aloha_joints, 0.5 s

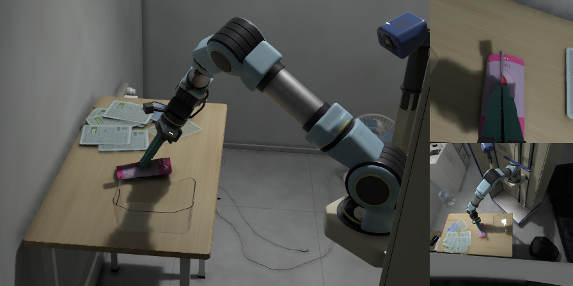R joints 65 53 -33 94 81 52 64, 309 -768 39, 47 -24 -85, -46 -89 0, 1. Torso joints 580. Camera 1169 464 965, -58 -64 -50, -75 66 4
[1.128, 0.927, -0.578, 1.632, 1.405, 0.912, 1.117, 0.01, 0.580]

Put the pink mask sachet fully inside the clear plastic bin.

[0.960, 0.708, -0.682, 1.791, 1.306, 0.869, 1.309, 0.01, 0.580]
